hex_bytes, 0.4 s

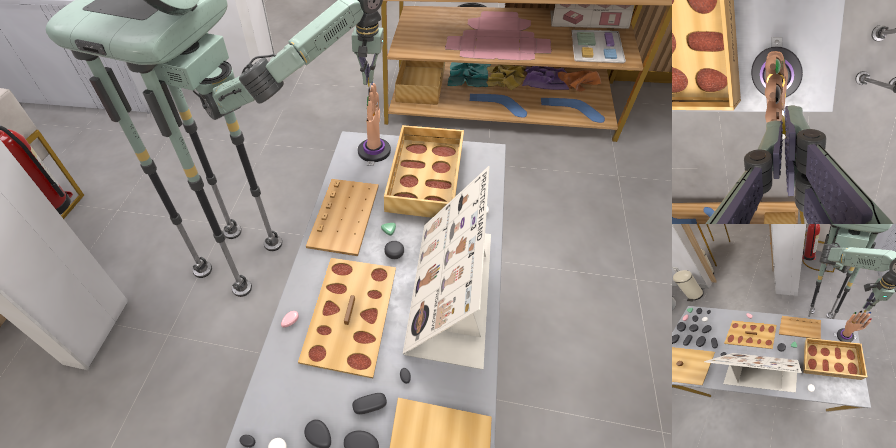R 19 837 1315, -2 100 1, -97 -2 24, 2. Base. Camera 1125, -7 75 65, 100 10 0

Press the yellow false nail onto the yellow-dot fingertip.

8077E281180281B81CFFF800800800
